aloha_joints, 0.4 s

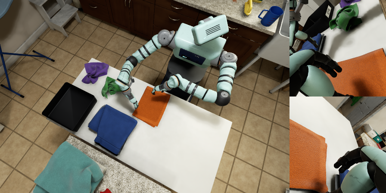R joints 58 44 -7 86 109 -106 2, 609 -224 910, 5 9 -99, 49 86 10, 50, tips 12 8 105, 18 71 106, 4 71 105. L joints 108 35 -80 109 85 -66 70, 450 -109 913, 0 0 -100, -58 82 0, 46, tips 13 -10 104, 18 -69 105, 3 -69 105. Torso joints 160. Base. Camera 927 10 2014, -34 -16 -93, -45 89 1
[1.884, 0.605, -1.398, 1.898, 1.492, -1.158, 1.228, 0.58, 0.013, -0.010, 0.104, 0.018, -0.069, 0.105, 0.003, -0.069, 0.105, 1.005, 0.762, -0.122, 1.505, 1.903, -1.849, 0.028, 0.62, 0.012, 0.008, 0.105, 0.018, 0.071, 0.106, 0.004, 0.071, 0.105, 0.160, 0.000, 0.000, 0.000]

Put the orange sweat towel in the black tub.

[1.880, 0.632, -1.408, 1.914, 1.458, -1.179, 1.333, 0.78, 0.013, -0.001, 0.104, 0.018, -0.077, 0.105, 0.003, -0.077, 0.105, 0.970, 0.780, -0.129, 1.586, 1.843, -1.808, 0.150, 0.80, 0.012, 0.001, 0.105, 0.018, 0.078, 0.106, 0.004, 0.078, 0.105, 0.160, 0.000, 0.000, 0.000]
